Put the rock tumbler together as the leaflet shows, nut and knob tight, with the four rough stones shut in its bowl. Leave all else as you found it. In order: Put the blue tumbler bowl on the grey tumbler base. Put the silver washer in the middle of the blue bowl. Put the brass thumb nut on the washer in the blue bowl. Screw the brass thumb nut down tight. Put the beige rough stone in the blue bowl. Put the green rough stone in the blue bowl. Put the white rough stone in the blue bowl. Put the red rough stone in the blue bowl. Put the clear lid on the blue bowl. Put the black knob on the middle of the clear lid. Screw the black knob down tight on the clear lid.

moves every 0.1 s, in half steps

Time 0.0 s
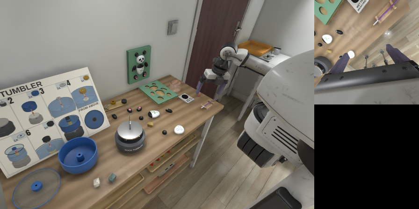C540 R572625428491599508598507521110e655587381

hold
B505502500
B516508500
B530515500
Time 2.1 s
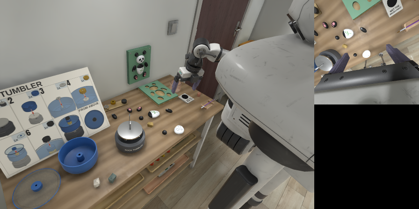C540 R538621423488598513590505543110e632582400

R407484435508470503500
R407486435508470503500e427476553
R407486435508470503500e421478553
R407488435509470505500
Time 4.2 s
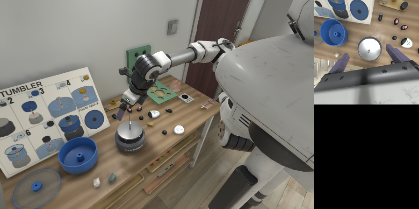C540 R477620380467593515542500591110e571568423

R453532475500492500460
R429550460500486500460
R415558453501484502500
R408562447501482502460
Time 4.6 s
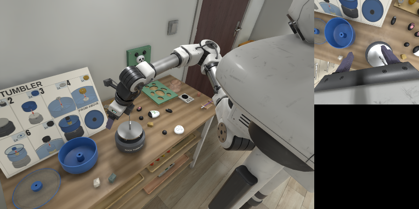C540 R463630372466593512533500594075e555570423

R405562446500482500464
R408562447500482500500
R408562447501482502500
R408564447501482502500
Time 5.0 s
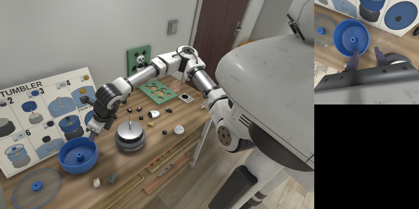C540 R444643361465593508521499598046e534577418

R409562449501482502500
R424552458498484501500
R444538468498488501500
R468520484
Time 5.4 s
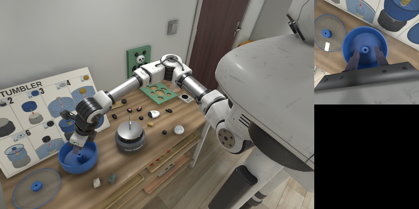C540 R430653353465593504511500599046e519584412

hold
hold
hold
hold
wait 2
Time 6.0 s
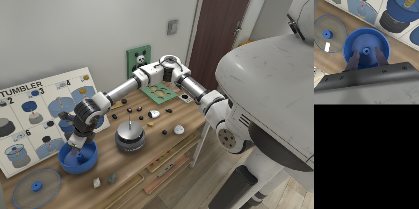C540 R430653353464593504511500599046e518585411

R500520496
R499540494
R499552494
R501550497
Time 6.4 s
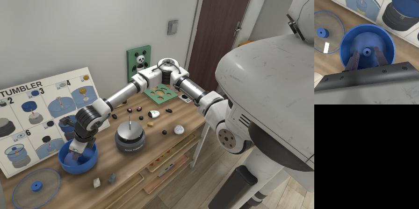C540 R430660352464593504511500599046e516588411

R502546499
R500540500
R500524500
R500510500
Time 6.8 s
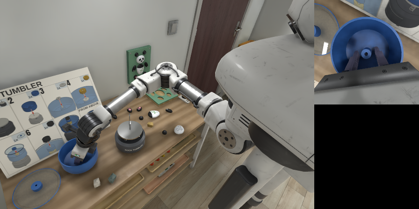C540 R430667352464593504511500599046e516592410

hold
R500500500500500500460
R500500500500500500460
R500500500500500500460
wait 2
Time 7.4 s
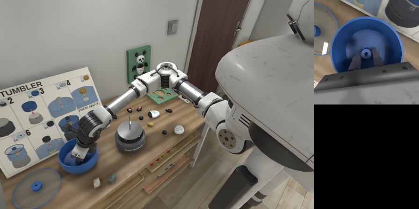C540 R430667352464593504511500599028e516593410

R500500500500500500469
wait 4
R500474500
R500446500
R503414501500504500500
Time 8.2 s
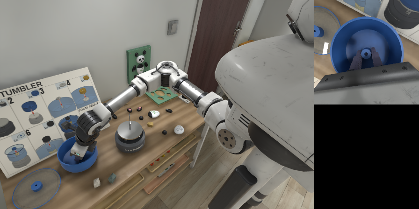C540 R430662352464593504511500599028e516590411

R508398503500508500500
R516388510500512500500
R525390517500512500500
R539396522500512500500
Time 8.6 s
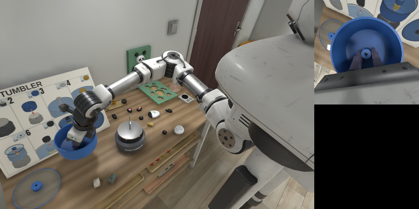C540 R432644353464593506517500599028e520579411

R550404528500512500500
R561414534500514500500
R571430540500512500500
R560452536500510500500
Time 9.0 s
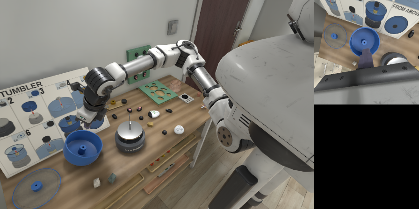C540 R444624360465593510527500596000e533569415

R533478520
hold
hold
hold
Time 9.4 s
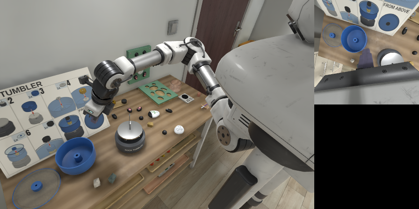C540 R448621363465593510529500596000e537568417

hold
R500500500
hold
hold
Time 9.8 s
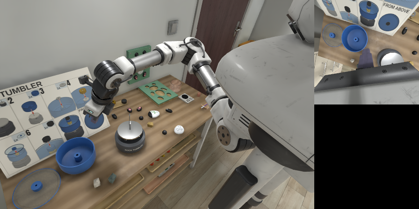C540 R449621363465593510529500596000e537568417

R489516494500498500540
R476536487500494500540
R461560478500490500540
R451572474500486500540
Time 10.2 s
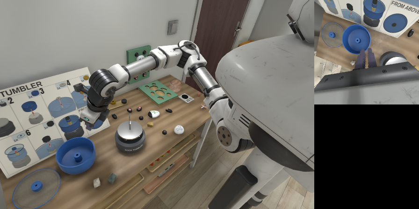C540 R443629360465593509524500597016e533571416

R447580471500486500537
R447582469500486500500
R447580471500486500500
R450576472500486500500
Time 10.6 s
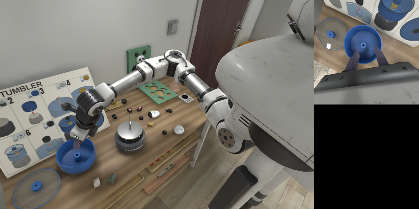C540 R432646354465593505514500599046e521580412

R459562477501490502500
R470544483501492502500
R485522491
hold
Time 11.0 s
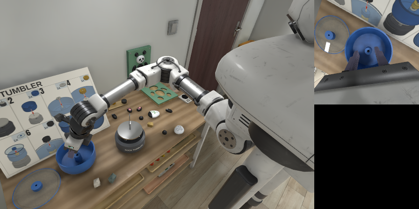C540 R427654351464593504510500600046e515586409

R500500500
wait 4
R501518502
R501538502
R502552504
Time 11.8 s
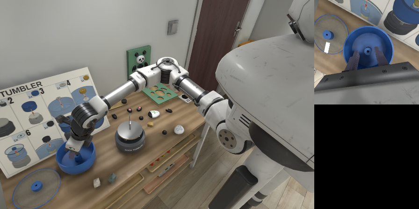C540 R427657351464593504510500600046e515587409

R501550502
R501544502
R502538499
R501524502
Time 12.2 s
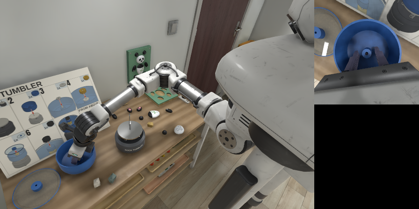C540 R428665351464593504510500600046e514592409

R500510500
hold
R500500500500500500460
R500500500500500500460
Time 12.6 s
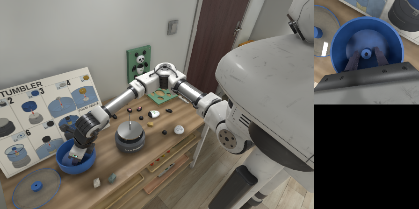C540 R428667351464593504510500600046e514593409

R500500500500500500460
R500500500500500500461
hold
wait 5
R500474500
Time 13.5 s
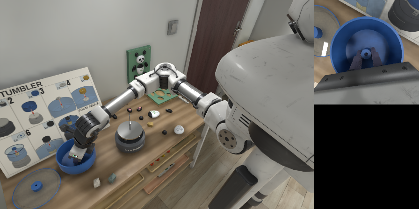C540 R428667351464593504510500600027e514593409

R503446501
R510412507500504500500
R521398512500508500500
R536394521500512500500
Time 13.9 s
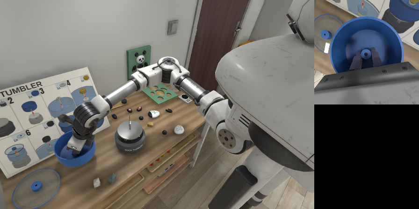C540 R430653353464593505512500599027e517585411

R549402526500514500500
R561408532500514500500
R567414536500514500500
R571420540500514500500
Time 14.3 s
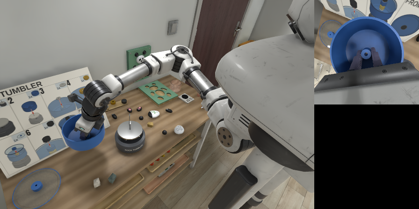C540 R439636358464593508520500598027e529574415

R574424541499512498500
R579428543499512498500
R582432546500514500500
R586440549500514500500
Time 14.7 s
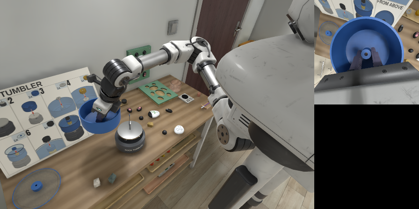C540 R454621366465593510529500596027e546566419

R590450549500514500500
R593468550499514498500
R590490549499514498500
R565518536499510498500e573524511
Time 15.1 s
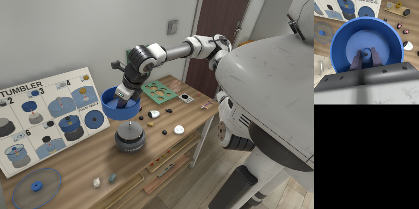C540 R474613377466593514539500592027e567565422

R537536523500508500500
R513530509
hold
hold
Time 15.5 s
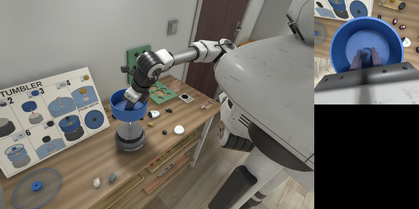C540 R479618380467593515542500591027e573568423

hold
hold
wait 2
R500504500
R500508500
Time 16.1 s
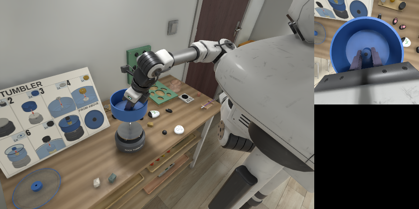C540 R479618380467593515542500591027e573568423

R500516500
R499520498
R499524498
R500520500
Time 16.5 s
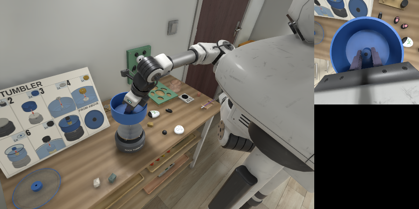C540 R479622380467593515542500591027e572570424

R502512499
hold
hold
hold
R499512503
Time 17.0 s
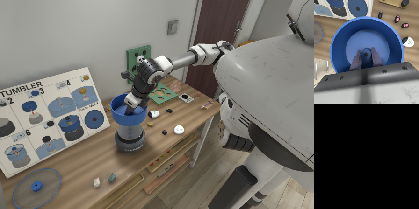C540 R479624380467593515542500591027e572571424

R499528503
R500538500
R502540499
R502536499
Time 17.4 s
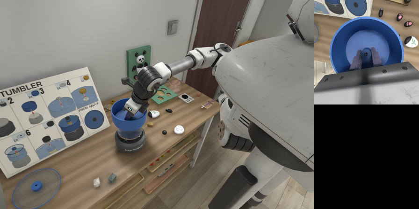C540 R479632380467593515542500591027e572573425

R502532499
R500518500
R500508500
hold
R500498500
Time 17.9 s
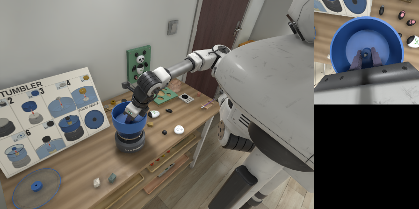C540 R479635380467593515542500591027e571575425

hold
R500506500
R500522500
R500526500
R500516500
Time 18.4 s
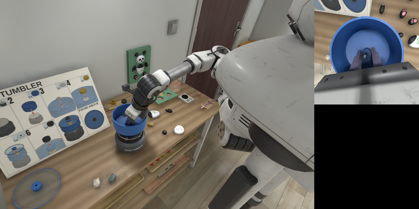C540 R479638380467593515542500591027e571577425

hold
hold
R500512500
R500524500
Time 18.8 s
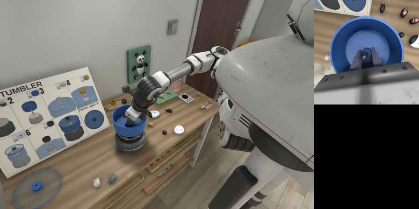C540 R479641380467593515542500591027e570577426

R500532500
R500528500500500500515
R500518500
hold
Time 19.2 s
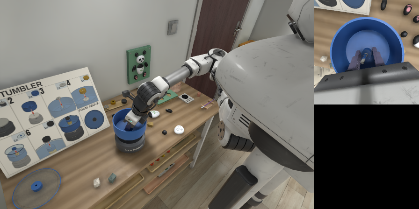C540 R479645380467593515542500591041e569580426

hold
hold
hold
R500472500
R500442500
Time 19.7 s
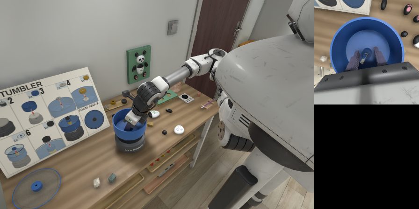C540 R479645380467593515542500591042e570579426

R501408502
R501392502
R501382508500504500500
R501382517500506500491
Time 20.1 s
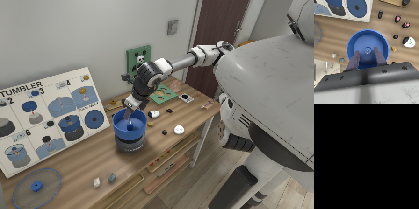C540 R479624381467593516543500590042e573570424

R501388537500508500500
R498402558500506500500e525480491
R490434584501506502500e523500498
R478470602501508502500e512512503
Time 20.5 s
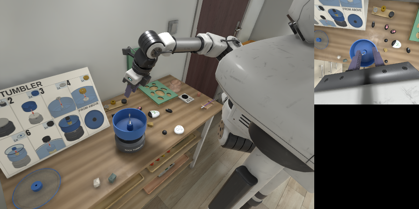C540 R478604391467593517547500588033e577565422

R468510609503508501500
R459538604502508499500
R453558594502508499500
R447568586501508502500
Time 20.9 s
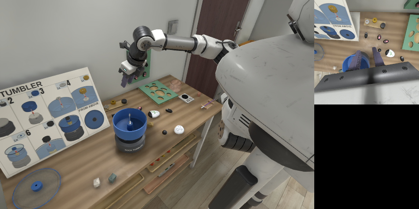C540 R471609412469593519552500586033e576570423

R444578576501508502500
R441582569501506502500
R437586559503506501500
R434588554503508503500
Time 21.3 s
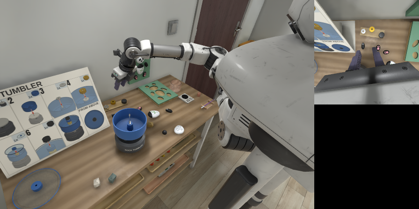C540 R461623425469593520555500583033e567578426

R432590548503508503500
R432592544501508502500
R431594536501506502500
R432594529503506501500
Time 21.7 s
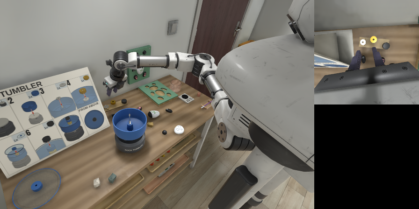C540 R447640434470593522560500580033e554587426

R444580517503506501500
R459562507
R478534501501502502500
hold
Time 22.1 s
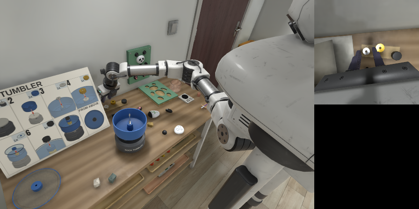C540 R437655438470592524562500578033e546594425

hold
R499500498
hold
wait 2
R498516496500490500500
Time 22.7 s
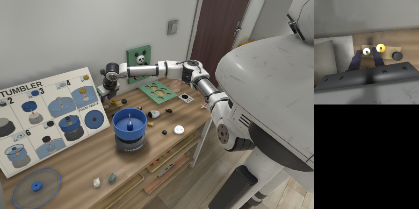C540 R437655437470592524562500578033e545594425

R499532494500480500500
R501542493500474500500
R501536493500476500500
R500522496
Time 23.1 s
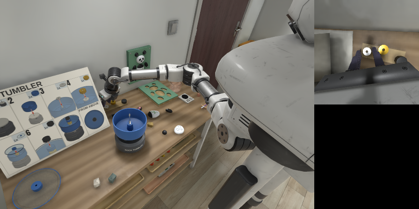C540 R437662436466592520550500587033e547598425

R499508498
hold
hold
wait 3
R500508500
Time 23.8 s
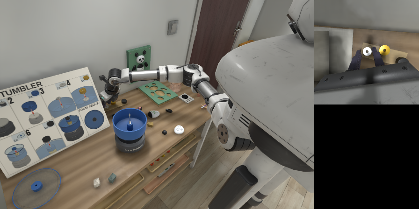C540 R437663436466592519548500587033e547599425

R501514502
R503518501
R501514502
R500510500
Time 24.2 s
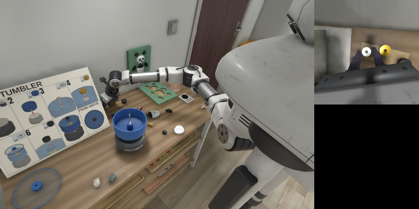C540 R437666436466592519548500587033e547600425

hold
hold
R500500500500498500491
hold
hold
